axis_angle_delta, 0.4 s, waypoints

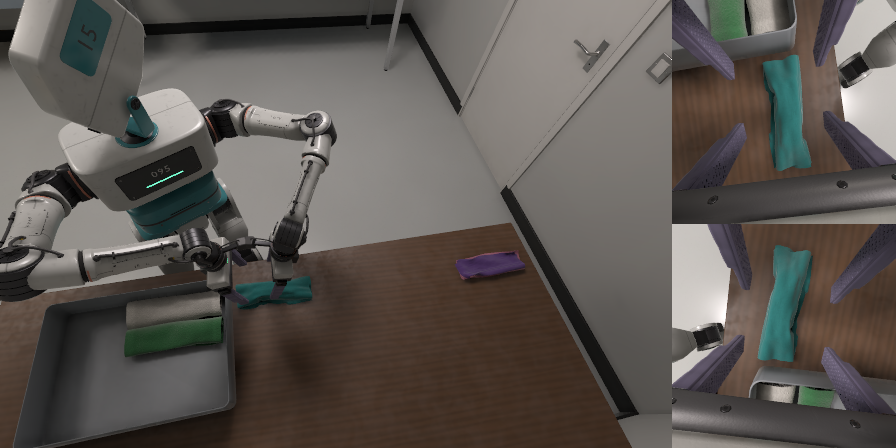R 438 32 954, 11 20 -97, 89 -45 0, 108. L 476 111 953, -11 -21 -97, -89 45 0, 108. Base. Camera 846 -9 1888, -37 35 -86, 60 79 6

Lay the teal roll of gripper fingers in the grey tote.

right position: 1.1 3.9 -3.3; rotation: 0.31 -0.12 -0.94 2.6
left position: 0.9 2.3 -3.3; rotation: -0.05 0.03 -1.00 2.5
